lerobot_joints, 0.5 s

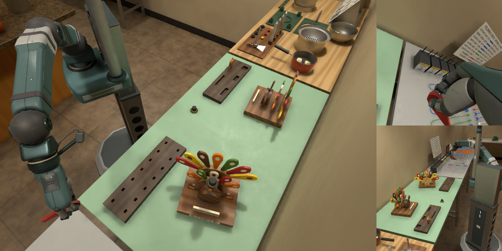R joints -77 47 51 45 -5, 219 726 308, 4 -2 -100, 17 99 -1, 3, tips 16 36 124, 21 54 125, 4 54 125. Torso joints 728. Base. Camera 47 1044 920, -30 -53 -80, -88 48 1
{"j1.pos": -76.7, "j2.pos": 47.3, "j3.pos": 51.3, "j4.pos": 44.8, "j5.pos": -4.6, "grip.pos": 3, "thumb_x.pos": 15.6, "thumb_y.pos": 36.2, "thumb_z.pos": 124.0, "index_x.pos": 21.1, "index_y.pos": 53.7, "index_z.pos": 124.9, "middle_x.pos": 4.0, "middle_y.pos": 53.9, "middle_z.pos": 125.2, "t1.pos": 728.2, "forward.pos": 0.0, "left.pos": 0.0, "turn_left.pos": 0.0}

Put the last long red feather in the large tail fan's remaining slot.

{"j1.pos": -76.9, "j2.pos": 46.9, "j3.pos": 52.1, "j4.pos": 44.0, "j5.pos": -4.6, "grip.pos": 0, "thumb_x.pos": 16.9, "thumb_y.pos": 55.0, "thumb_z.pos": 117.0, "index_x.pos": 20.2, "index_y.pos": 42.9, "index_z.pos": 120.8, "middle_x.pos": 4.4, "middle_y.pos": 47.4, "middle_z.pos": 122.2, "t1.pos": 728.2, "forward.pos": -125.9, "left.pos": -9.8, "turn_left.pos": 9.2}
